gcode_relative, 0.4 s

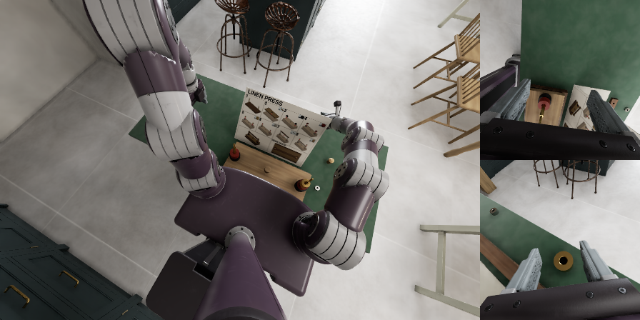R 705 -112 84, 56 52 -65, 68 -74 0, 62. L 306 384 309, 0 0 -100, 100 1 0, 92. Base. Camera -7 26 858, 32 16 -93, 45 -89 0

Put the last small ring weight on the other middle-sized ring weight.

T1 G91 G1 X1.7 Y1.9 Z-11.6
